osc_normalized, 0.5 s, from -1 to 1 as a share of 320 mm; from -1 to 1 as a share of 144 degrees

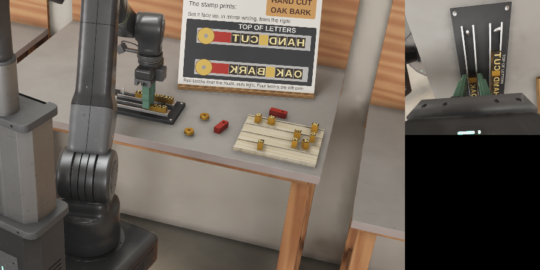R 507 125 891, 0 0 -100, 98 22 0, 24. Camera -920 -749 1800, 77 38 -52, 48 -88 7

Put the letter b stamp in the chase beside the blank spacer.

[0.033, -0.075, 0.065, 0.000, 0.000, -0.010, 0.56]
